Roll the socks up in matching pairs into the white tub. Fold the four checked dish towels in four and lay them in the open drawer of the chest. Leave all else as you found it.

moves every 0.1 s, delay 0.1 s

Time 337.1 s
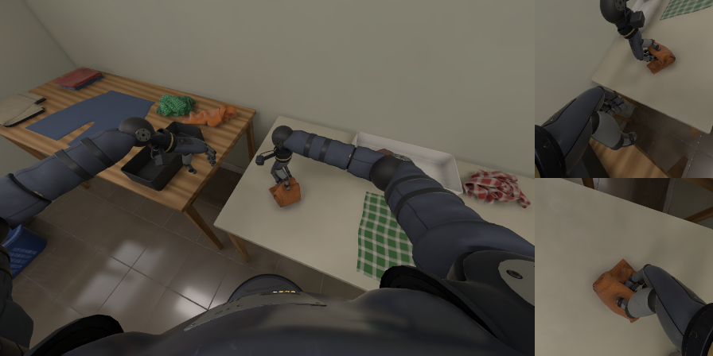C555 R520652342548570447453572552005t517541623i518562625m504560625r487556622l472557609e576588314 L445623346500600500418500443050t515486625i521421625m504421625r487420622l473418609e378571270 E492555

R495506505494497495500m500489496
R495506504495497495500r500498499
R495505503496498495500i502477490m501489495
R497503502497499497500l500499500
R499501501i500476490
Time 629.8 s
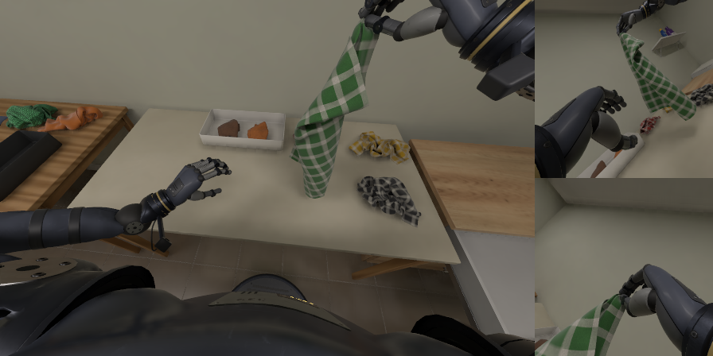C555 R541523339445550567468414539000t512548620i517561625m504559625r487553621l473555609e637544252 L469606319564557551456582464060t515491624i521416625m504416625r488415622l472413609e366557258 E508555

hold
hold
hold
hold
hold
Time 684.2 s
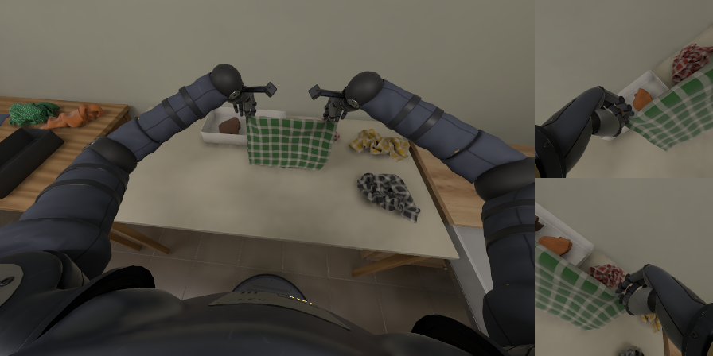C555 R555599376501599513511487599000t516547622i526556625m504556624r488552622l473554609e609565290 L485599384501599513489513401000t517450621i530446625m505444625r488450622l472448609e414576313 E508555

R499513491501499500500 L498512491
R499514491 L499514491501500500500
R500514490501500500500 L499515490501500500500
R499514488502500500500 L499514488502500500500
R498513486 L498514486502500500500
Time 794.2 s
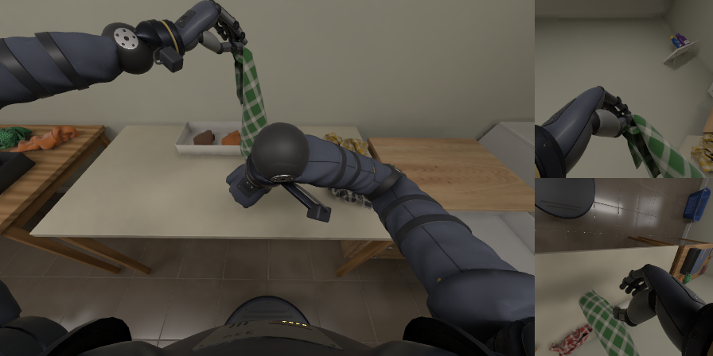C550 R497587316514559579433564464036t515522624i521572625m504572625r487572621l472574609e568579312 L484531375560557556458582461000t521452621i523440627m505454621r487451622l472448610e387527285 E500550

R505501513525474471500e506461508
R508501513525475469500e506462506
R511501514524476467500e507461504
R514500515522477466500e507458501
R516499515519478465500e508459498
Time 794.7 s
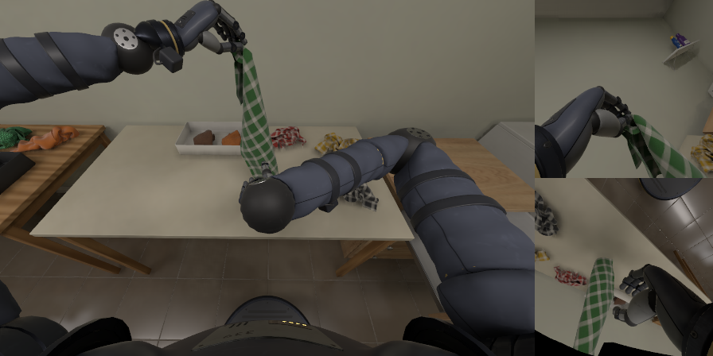C550 R500586325486509599502600491036t515522624i521572625m504572625r487572621l472574609e572554316 L484531375560557556458582461000t521452621i523440627m505454621r487451622l472448610e387527285 E500550

R518498514518481464500e507462497
R520498514516483464500e507462495
R522497513514485464500
R524497512513487465500
R525497511511489467500
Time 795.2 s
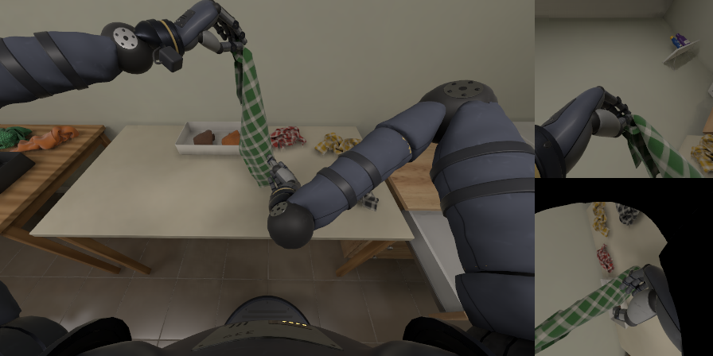C550 R508585332456498590555578528036t515522624i521572625m504572625r487572621l472574609e575537313 L484531375560557556458582461000t521452621i523440627m505454621r487451622l472448610e387527285 E500550

R525496510510491469500
R525495509508493471500
R524495508507495473500
R522496507506496476500
R520496505504497480500
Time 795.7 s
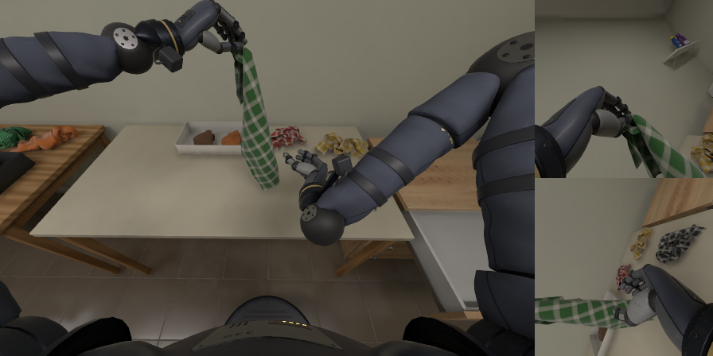C550 R521583337444512582581530550036t515522624i521572625m504572625r487572621l472574609e580522308 L484531375560557556458582461000t521452621i523440627m505454621r487451622l472448610e387527285 E500550

R517496503503498483500
R514497503503499487500
R511498502502500490500
R507498501501500494500
R503499501500500497500
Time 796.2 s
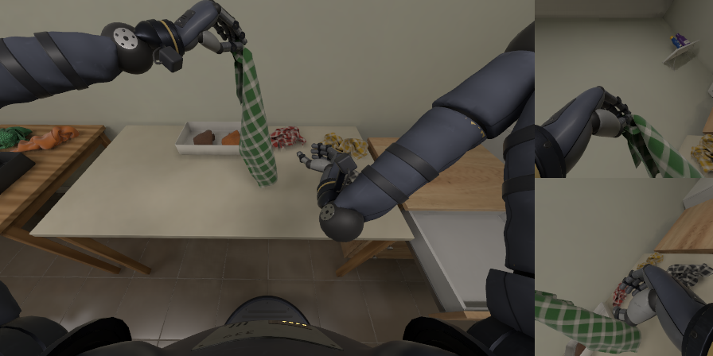C550 R530582339446523581584502555036t515522624i521572625m504572625r487572621l472574609e581515304 L484531375560557556458582461000t521452621i523440627m505454621r487451622l472448610e387527285 E500550

hold
R500500500
hold
hold
hold
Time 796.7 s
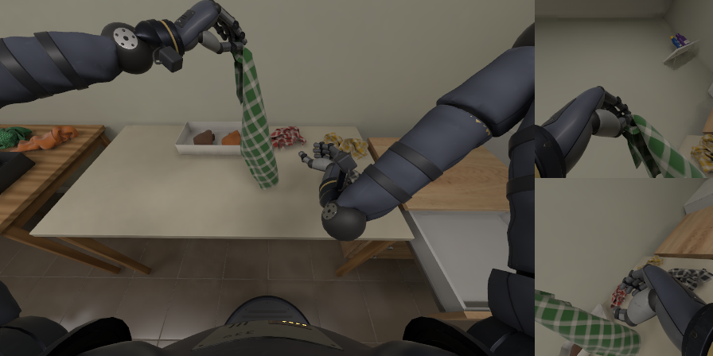C550 R531582339447525581584500555036t515522624i521572625m504572625r487572621l472574609e581514303 L484531375560557556458582461000t521452621i523440627m505454621r487451622l472448610e387527285 E500550

hold
hold
R499501500500500499500
R498502502498500498500
R497504503496500497500
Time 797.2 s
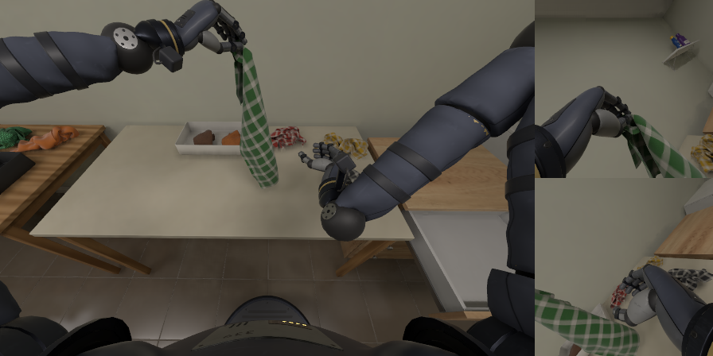C550 R530582339447525581584499555036t515522624i521572625m504572625r487572621l472574609e581514303 L484531375560557556458582461000t521452621i523440627m505454621r487451622l472448610e387527285 E500550

R496505505495500496500e502499499
R494506506494499495500e502500499
R493507506492498495500e502498497
R491508506491498494500e501497498
R488509506489497494500e501497498
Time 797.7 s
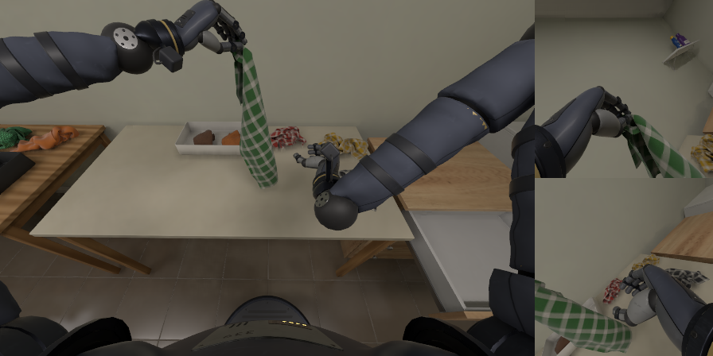C550 R527586342448539576583499556036t515522624i521572625m504572625r487572621l472574609e582513303 L484531375560557556458582461000t521452621i523440627m505454621r487451622l472448610e387526285 E500550

R486509506488496494500e501497498
R483508506487495495500e502496497
R480507504485494496500e502496496
R476505502485492497500e502495496
R472503500484489499500e502495496
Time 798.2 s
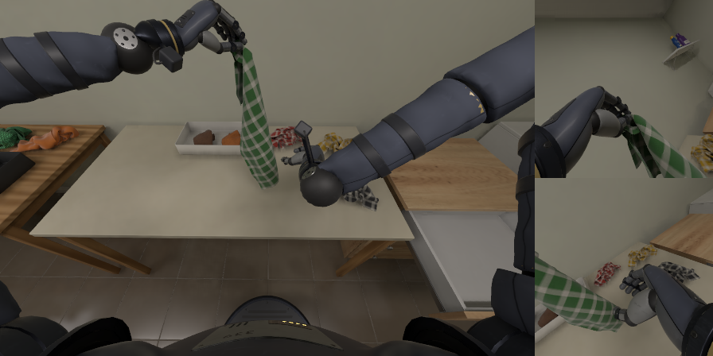C550 R518591344447561559578506563036t515522624i521572625m504572625r487572621l472574609e582511301 L484531375560557556458582461000t521452621i523440627m505454621r487451622l472448610e387526285 E500550

R469501498484488502500e503496497
R466497495484487505500
R463493492484486509500
R461488490485486513500e505499497
R461485489485487517500e505499497
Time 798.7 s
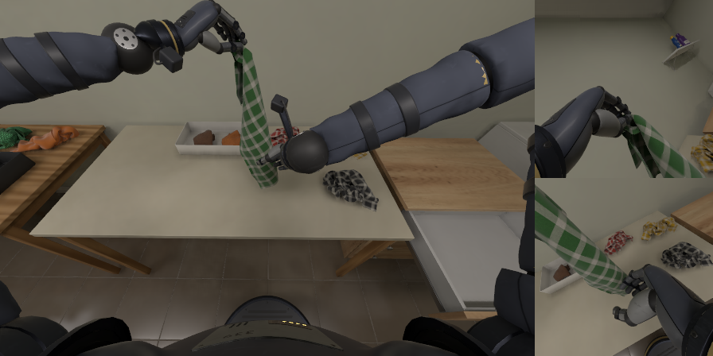C550 R499590341431568525559533574036t515522624i521572625m504572625r487572621l472574609e583510300 L484531375560557556458582461000t521452621i523440627m505454621r487451622l472448610e387527285 E500550

R462481489484489520500e506501498
R464478490484491524500e507504499
R468476492484494527500e508506500
R473474495482498530500e508507501
R478472499480501532500e508509502
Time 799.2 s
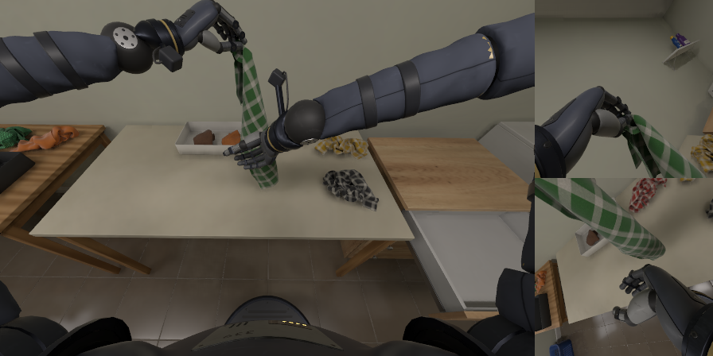C550 R478577334406535496524572565036t515522624i521572625m504572625r487572621l472574609e586510299 L484531375560557556458582461000t521452621i523440627m505454621r487451622l472448610e387526285 E500550

R484471502478504534500e509511503
R489469506476506535500e511516504
R493467508473507537500e511518505
R497464510471509538500e507515504
R502462510468509540500e504510503
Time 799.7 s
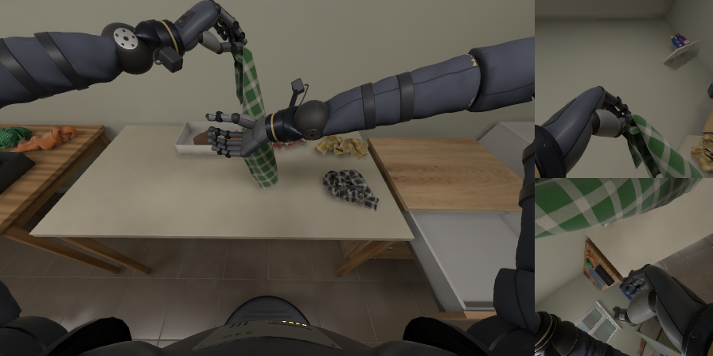C550 R470557337405469506472592527036t515522624i521572625m504572625r487572621l472574609e591517301 L484531375560557556458582461000t521452621i523440627m505454621r487451622l472448610e387526285 E500550

R506462510464508542500e502510504
R510464511461507543500e500511505
R514468512457506545500e499512506
R518475514453504547500e497513507
R521484515451502549500e495515508
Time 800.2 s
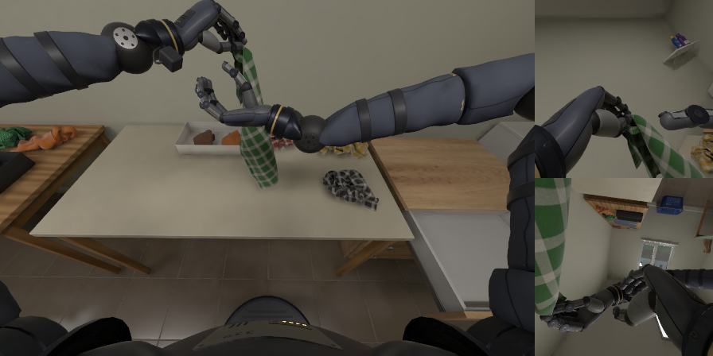C550 R477536346454433558412545482036t515522624i521572625m504572625r487572621l472574609e591522303 L484531375560557556458582461000t521452621i523440627m505454621r487451622l472448610e387527285 E500550

R521492515452500550500e495515508
R518501514455498548500e493517509
R515506512459496546500e495517508
R512509511463496545500e494517508
R510510510467496543500e493517507
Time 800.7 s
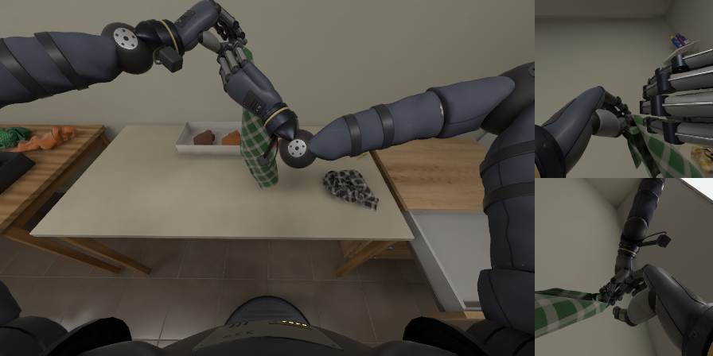C550 R489536356494482598419443485036t515522624i521572625m504572625r487572621l472574609e589530307 L484531375560557556458582461000t521452621i523440627m505454621r487451622l472448610e387526285 E500550

R508509509471496542500e493518507
R506509509474496541500e494517506
R505509509476497539500e494516505
R505509508478498538500e495515504
R506508507480499538500e495516504
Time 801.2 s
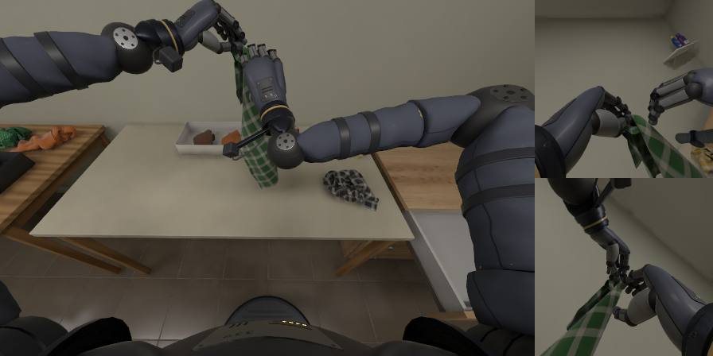C550 R493543362482527595482405524036t515522624i521572625m504572625r487572621l472574609e587539311 L484531375560557556458582461000t521452621i523440627m505454621r487451622l472448610e387526285 E500550

R506507506483500537500e495516504
R506507506484502535500e494515504
R507508506485502533500e496513502
R507508505487503531500e496515502
R508508505488504529500e497514502 Le500500500
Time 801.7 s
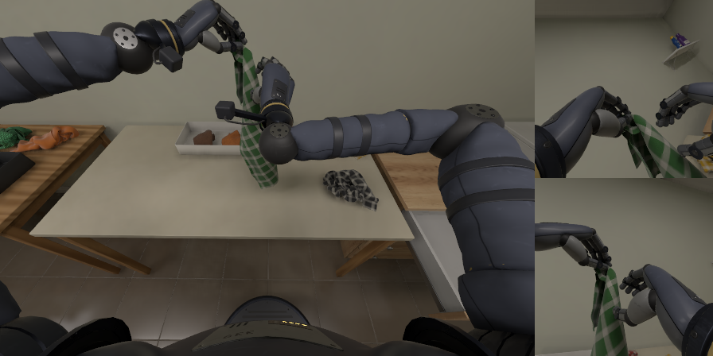C550 R496548365460537584546429553036t515522624i521572625m504572625r487572621l472574609e584549312 L484531375560557556458582461000t521452621i523440627m505454621r487451622l472448610e387526285 E500550

R508507504489504527500e497511502
R507509503490505525500e497510502
R507507503492505524500e495509501
R507507503493505521500e498510500
R507507502493505519500e499509500
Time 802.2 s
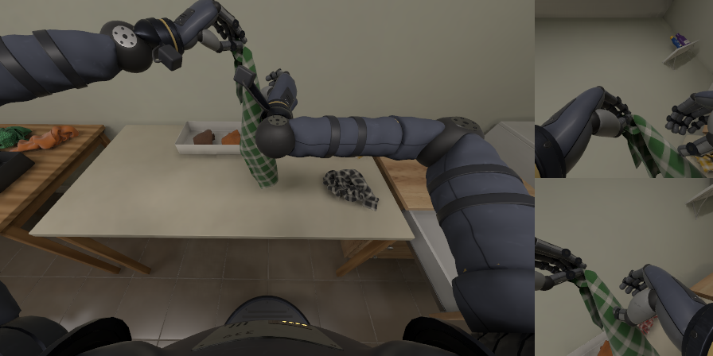C550 R499552367451531582574465557036t515522624i521572625m504572625r487572621l472574609e583554313 L484531375560557556458582461000t521452621i523440627m505454621r487451622l472448610e387527285 E500550

R506507501494505517500e496506501
R505507501495505514500e496506501
R505503501496504512500e497505500
R504504501496503509500e498503500
R504505500497503507500e498504500
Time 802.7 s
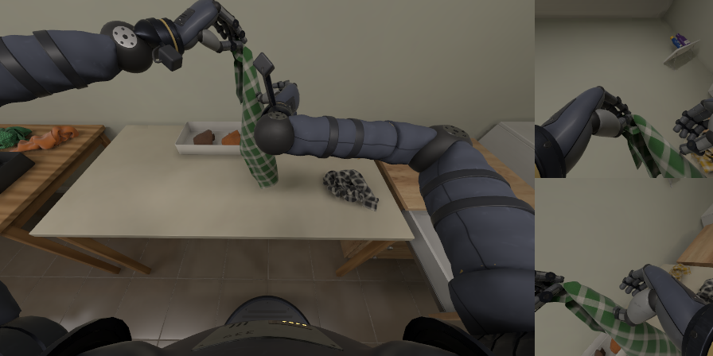C550 R502555368450525583585493553036t515522624i521572625m504572625r487572621l472574609e582558313 L484531375560557556458582461000t521452621i523440627m505454621r487451622l472448610e387526285 E500550

R503501500498502505500
R501501500499501503500
hold
hold
hold
L503499500500497500500
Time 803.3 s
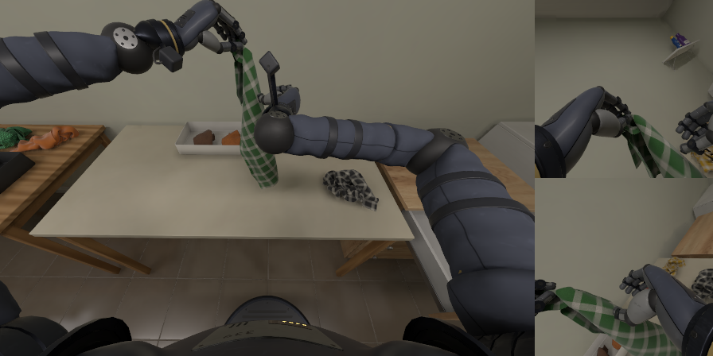C550 R503556368451524584586500550036t515522624i521572625m504572625r487572621l472574609e582559313 L484531375560557556458582461000t521452621i523440627m505454621r487451622l472448610e387526285 E500550

L504499501500495500500
L505499501500493500500
L505500502500493500500
L505499502500492500500
L505500503500491500500
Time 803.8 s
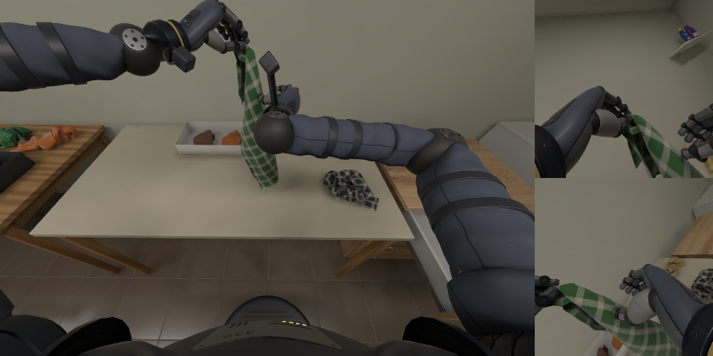C550 R503556368451524584586500551036t515522624i521572625m504572625r487572621l472574609e581559313 L485531376555557561462582457000t521452621i523440627m505454621r487451622l472448610e391516284 E500550

L505500503500491501500e517478499
L506500503500490501500e516483501
L507500503500489500500e517484502
L507499503500488500500e519485503
L507500504500488500500e519487504
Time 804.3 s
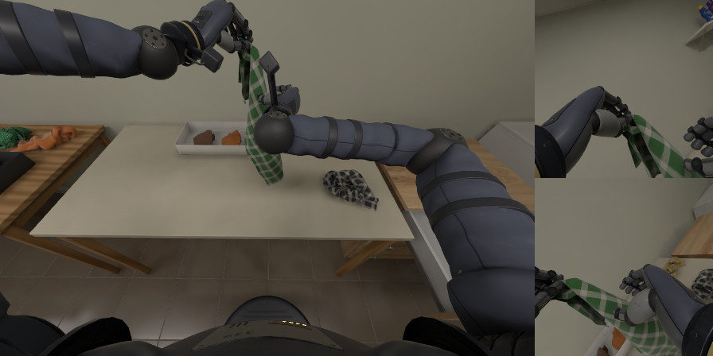C550 R503556368451524584586500551036t515522624i521572625m504572625r487572621l472574609e581559313 L488531378543557570470582451000t521452621i523440627m505454621r487451622l472448610e400505283 E500550

L508500504500488500500e520490506
L509499504500487500500e520493508
L509499504500487500500e521495510
L508500505500487500500e521498512
L508500505501486501500e521500513
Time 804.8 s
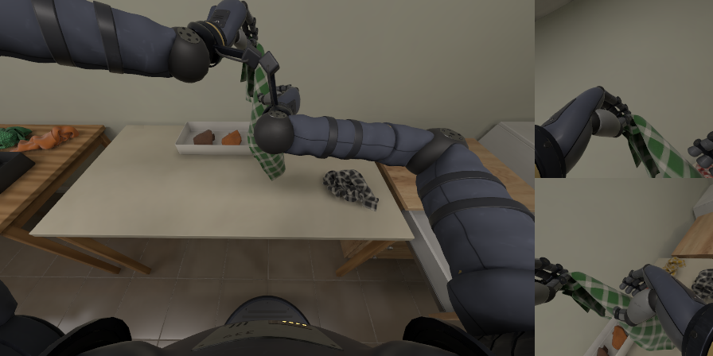C550 R503556368451524584586500550036t515522624i521572625m504572625r487572621l472574609e581559313 L491531381526558578483582445000t521452621i523440627m505454621r487451622l472448610e410501287 E500550

L509500504500486501500
L509500504500487500500
L509499504500488500500
L507500504500489500500
L507500504500489500500
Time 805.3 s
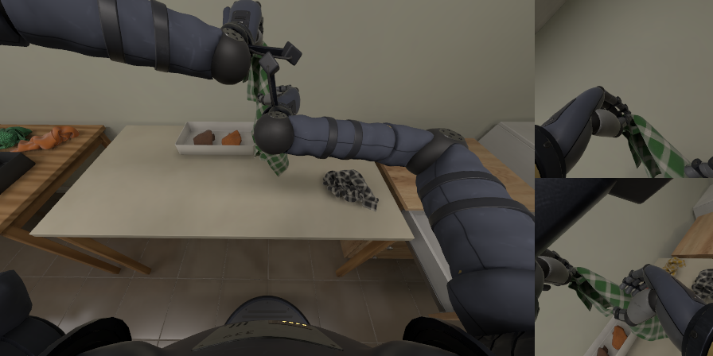C550 R503557368451524584586500550036t515522624i521572625m504572625r487572621l472574609e581559313 L495531384506558581496582442000t521452621i523440627m505454621r487451622l472448610e423499293 E500550

L506500504501490500500
L506499504501491500500e518506509
L505499503500491500500e515509510
L505500503500492500500e514508509
L505500503500493500500e514507508
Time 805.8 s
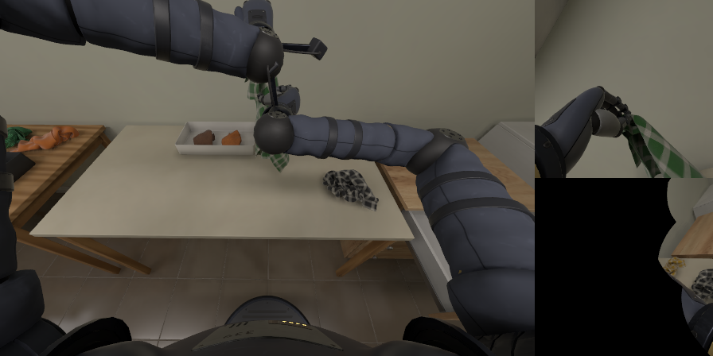C550 R503556368451524584586500550036t515522624i521572625m504572625r487572621l472574609e581559313 L498531386491558581507582443000t521452621i523440627m505454621r487451622l472448610e434501297 E500550

L504499503500493500500e513508508
L504499502501493500500e512508507
hold
L501500500500499500500
hold
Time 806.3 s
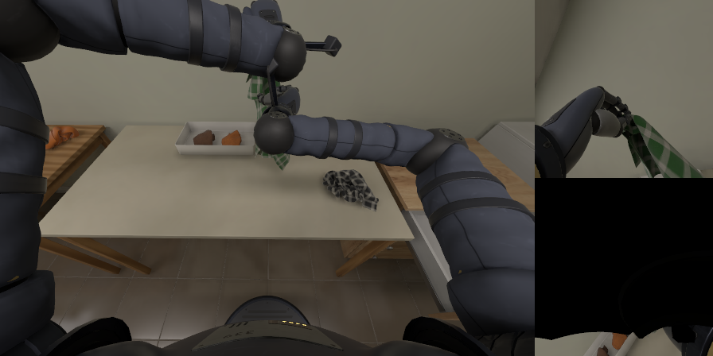C550 R503557368451524584586500551036t515522624i521572625m504572625r487572621l472574609e581559313 L499531387481557580513582444000t521452621i523440627m505454621r487451622l472448610e440505300 E500550

hold
hold
hold
hold
hold
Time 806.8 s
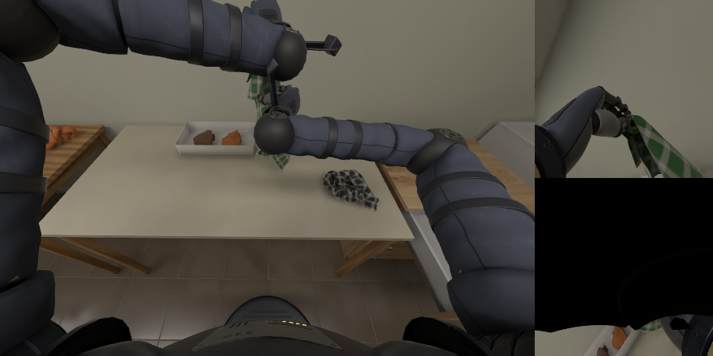C550 R503557368451524584586500551036t515522624i521572625m504572625r487572621l472574609e581559313 L499531387481557580513582444000t521452621i523440627m505454621r487451622l472448610e440505300 E500550

hold
hold
hold
hold
hold
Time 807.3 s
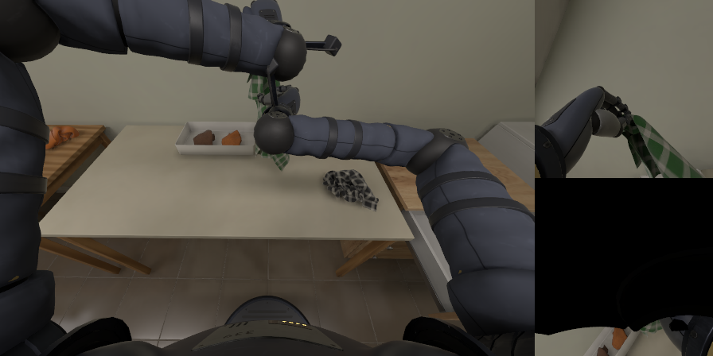C550 R503557368451524584586500551036t515522624i521572625m504572625r487572621l472574609e581560313 L499531387481557580513582444000t521452621i523440627m505454621r487451622l472448610e440505301 E500550

hold
hold
hold
hold
hold
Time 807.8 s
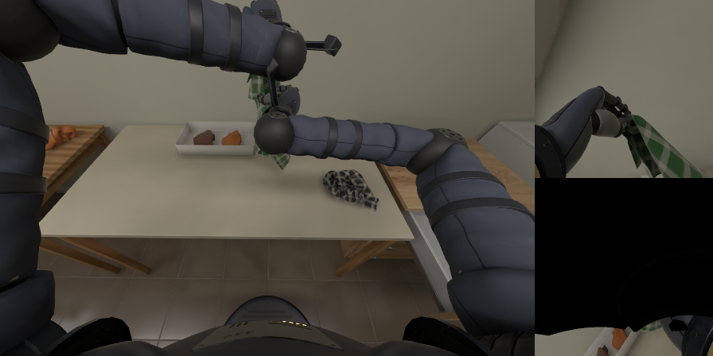C550 R503557368451524584586500551036t515522624i521572625m504572625r487572621l472574609e581560313 L499531387481557580513582444000t521452621i523440627m505454621r487451622l472448610e440505300 E500550

hold
hold
hold
hold
R500501499
R500507499e500511499
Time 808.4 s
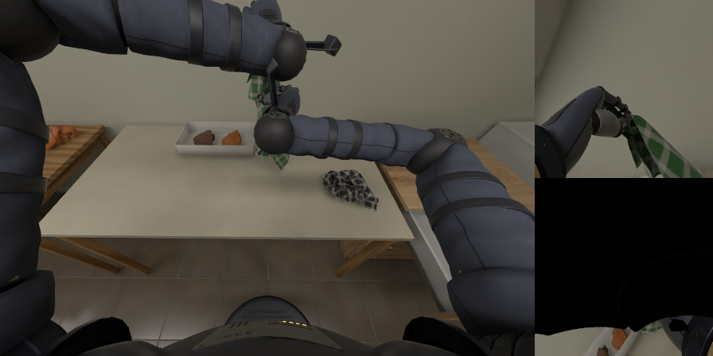C550 R503557368451524584586500551036t515522624i521572625m504572625r487572621l472574609e581560313 L499531387481557580513582444000t521452621i523440627m505454621r487451622l472448610e440505300 E500550

R500513500e498521498
R500517500e499528496
R500518500e499527495
R500516500501500501500e499523495
R500512500503500502500e499520495
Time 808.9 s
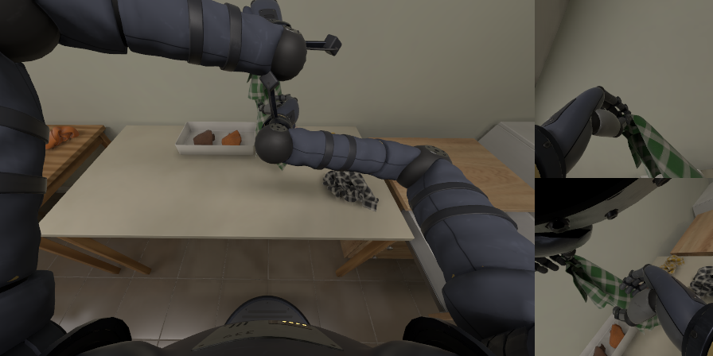C550 R503564368451524584586500551036t515522624i521572625m504572625r487572621l472574609e581572311 L499531387481557580513582444000t521452621i523440627m505454621r487451622l472448610e440505300 E500550

R499508500508501504500e499522494
R499505500512501507500i500501500e498526492
R499504501514501509500t500504499i500499500m500499499e497529490
R498503502515501509500t500501500m500499500e495530489
R497503503515501508500t500504500e493528489
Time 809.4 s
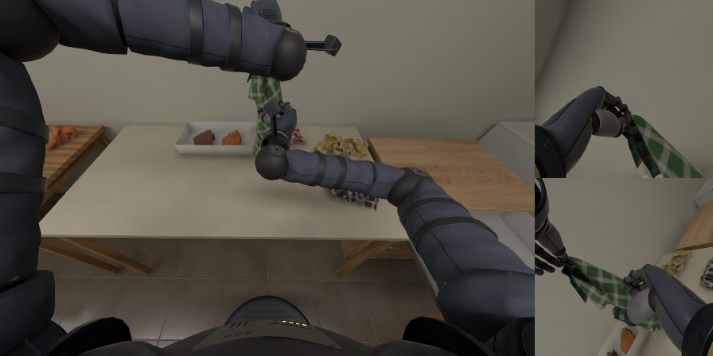C550 R502567368451506587587500550035t515522624i521573625m504572625r487572621l472574609e580583308 L499531387481557580513582444000t521452621i523440627m505454621r487451622l472448610e440505300 E500550

R497503503514501507500t500507499i500497500m500498500e491527489
R497502503512501507500t500498500i500500501m500501500e489528487
R497502503510501506500m500501500e486533482
R497501503509500505500t500495501i500501500m500501500e482536478
R498502502508500504500e482534478
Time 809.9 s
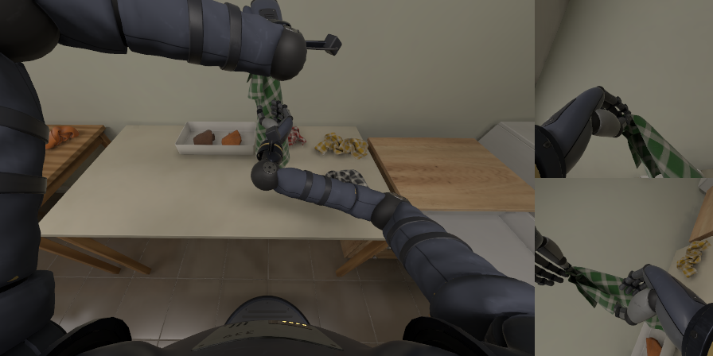C550 R501567370453479586588500548032t515524624i521571626m504571625r487572621l472574609e574599300 L499531387481557580513582444000t521452621i523440627m505454621r487451622l472448610e440505300 E500550

R499502501505501503500
hold
hold
hold
R501498503500499500500
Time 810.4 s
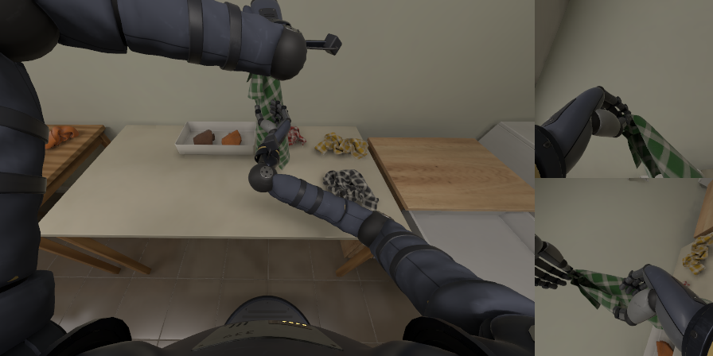C550 R500567371455471584588500547034t515522624i521571625m504572625r487572621l472574609e569607295 L499531387481557580513582444000t521452621i523440627m505454621r487451622l472448610e440504300 E500550

R501497506499498499500
R500497508499498499500
R500497509499498500500
R500496510499498500500
R499495511499498499500
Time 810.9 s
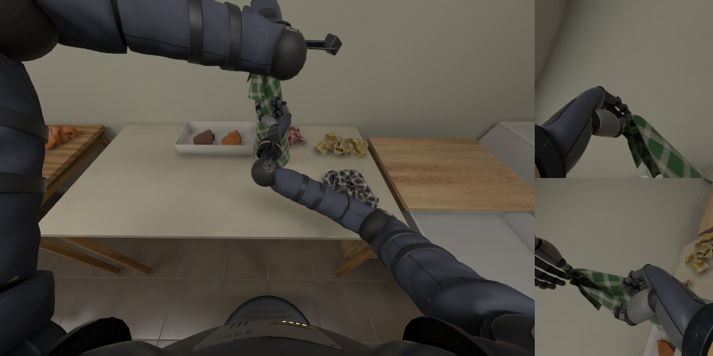C550 R500566375452472583586501550034t515522624i521571625m504572625r487572621l472574609e570606296 L499531387481557580513582444000t521452621i523440627m505454621r487451622l472448610e440504300 E500550

R499496512499497499500
R498496513499497499500
R497496513
R495495512
R494496511
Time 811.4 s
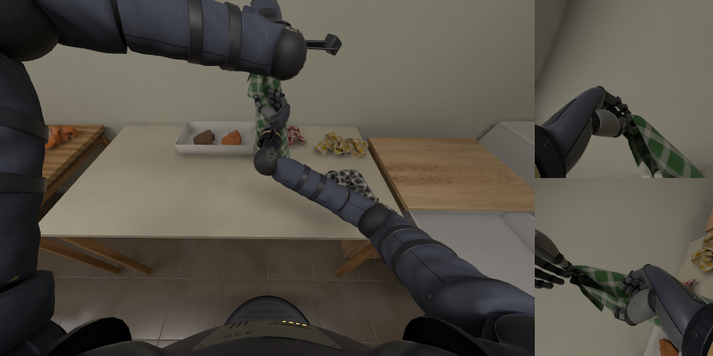C550 R499564382448474582585500553034t515522624i521571625m504572625r487572621l472574609e570603298 L499531387481557580513582444000t521452621i523440627m505454621r487451622l472448610e440504300 E500550

R493497510
R494497508
R494497507
R494497507e490500500
R495498506
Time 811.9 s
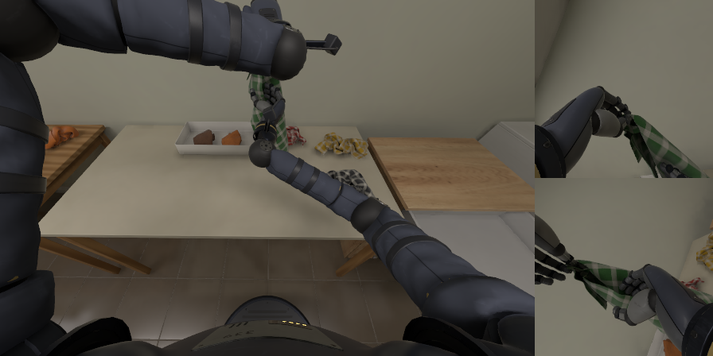C550 R495562387448474582584500554034t515522624i521571625m504571625r487572621l472574609e565601301 L499531387481557580513582444000t521452621i523440627m505454621r487451622l472448610e440505300 E500550

hold
R499499500
hold
hold
hold
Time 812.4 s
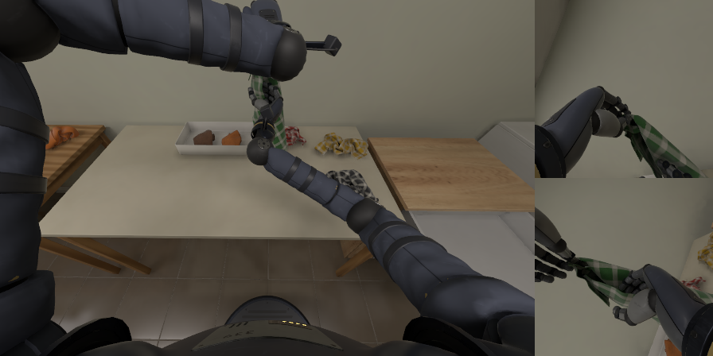C550 R495562388448474582585500553034t515522624i521571625m504571625r487572621l472574609e563601301 L499531387481557580513582444000t521452621i523440627m505454621r487451622l472448610e440505300 E500550

hold
hold
hold
hold
hold
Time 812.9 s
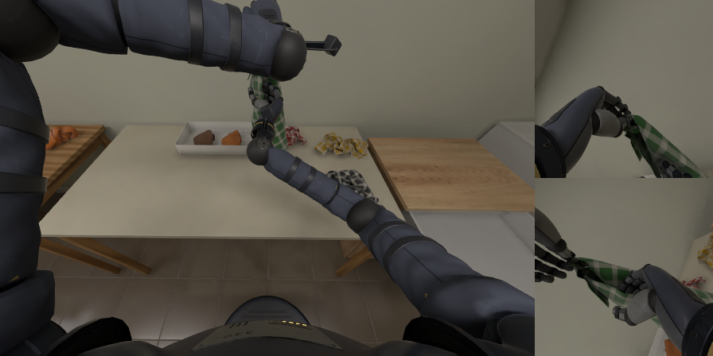C550 R495562388448474582585500553034t515522624i521571625m504571625r487572621l472574609e563601301 L499531387481557580513582444000t521452621i523440627m505454621r487451622l472448610e440505300 E500550

hold
hold
hold
hold
hold
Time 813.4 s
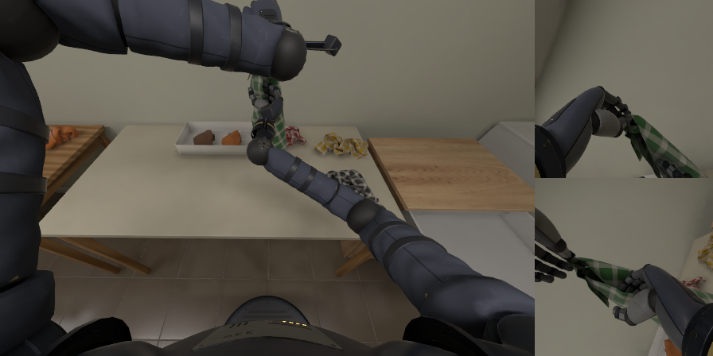C550 R495562388448474582585500553034t515522624i521571625m504571625r487572621l472574609e563601301 L499531387481557580513582444000t521452621i523440627m505454621r487451622l472448610e440505300 E500550

hold
hold
hold
hold
hold
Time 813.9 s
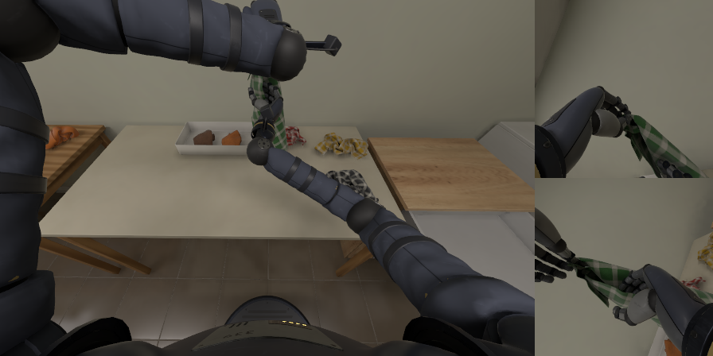C550 R495562388448474582585500553034t515522624i521571625m504571625r487572621l472574609e563601301 L499531387481557580513582444000t521452621i523440627m505454621r487451622l472448610e440505300 E500550

hold
hold
hold
hold
hold
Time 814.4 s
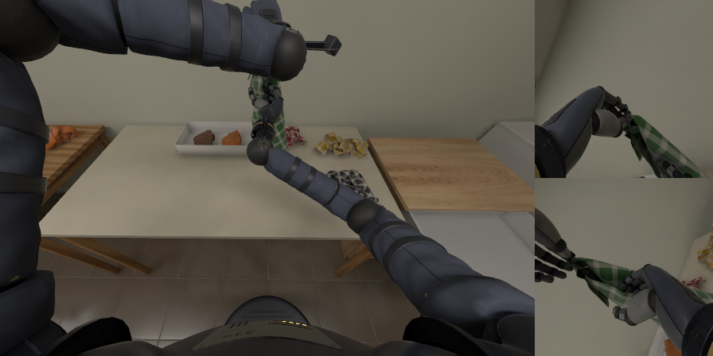C550 R495562388448474582585500553034t515522624i521571625m504571625r487572621l472574609e563601301 L499531387481557580513582444000t521452621i523440627m505454621r487451622l472448610e440505300 E500550

hold
hold
hold
hold
hold
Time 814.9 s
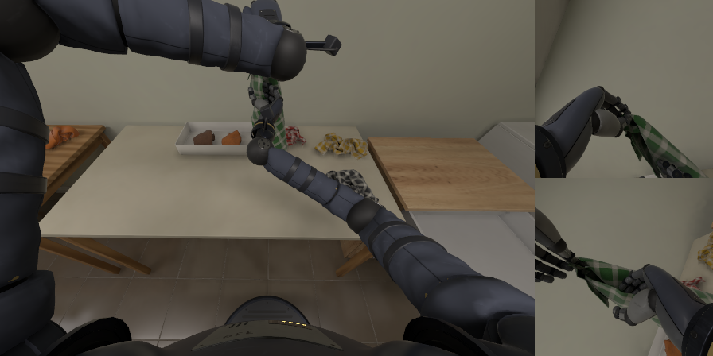C550 R495562388448474582585500553034t515522624i521571625m504571625r487572621l472574609e563601301 L499531387481557580513582444000t521452621i523440627m505454621r487451622l472448610e440505300 E500550

hold
Rt500503500i500498500m500498500r500498500l500497500
Rt500505500i500496500m500495500r500496500l500495500
Rt500505500i500496500r500496500l500495500
Rt500504500i500496500m500495500r500496500l500495500
Rt500504500i500496500m500495500r500496500l500495500
Rt500504500i500496500m500495500r500496500l500495500
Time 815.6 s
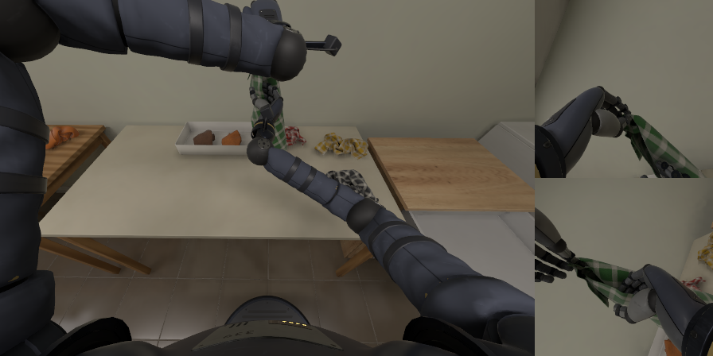C550 R495562388448474582585500553024t515528624i521567625m504566625r487568621l472569609e563601301 L499531387481557580513582444000t521452621i523440627m505454621r487451622l472448610e440505300 E500550

Rt500504500i500495500m500495500r500496500l500495500
Rt500504500i500495500m500495500r500496500l500495500
Rt499504500i500495500m500495500r500496500l500495500
Rt499504500i500495500m500495500r500496500l500495500
Rt500504500i500495500m500495500r500496500l500495500
